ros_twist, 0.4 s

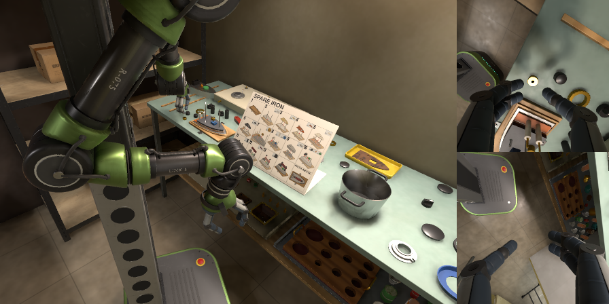R 161 -216 152, 31 1 -95, 95 4 31, 49, tips 0 -34 146, 12 32 147, -12 32 147. L 197 677 63, 0 0 -100, 65 76 0, 29, tips 0 24 146, 12 -23 147, -12 -23 147. Base. Camera -28 -694 775, 28 76 -59, 95 -31 4

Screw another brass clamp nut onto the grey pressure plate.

right_twist: {linear: {x: 0.000, y: 0.000, z: 0.000}, angular: {x: 0.00, y: 0.00, z: 0.00}}
right_gripper: {position: 0.050}
right_thumb: {thumb_x: 0.000, thumb_y: 0.000, thumb_z: 0.000}
right_index: {index_x: 0.000, index_y: 0.000, index_z: 0.000}
right_middle: {middle_x: 0.000, middle_y: 0.000, middle_z: 0.000}
left_twist: {linear: {x: 0.003, y: 0.001, z: -0.062}, angular: {x: 0.00, y: 0.00, z: 0.00}}
left_gripper: {position: 0.029}
left_thumb: {thumb_x: 0.000, thumb_y: 0.000, thumb_z: 0.000}
left_index: {index_x: 0.000, index_y: 0.000, index_z: 0.000}
left_middle: {middle_x: 0.000, middle_y: 0.000, middle_z: 0.000}
cmd_vel: {linear: {x: 0.000, y: 0.000}, angular: {z: 0.000}}
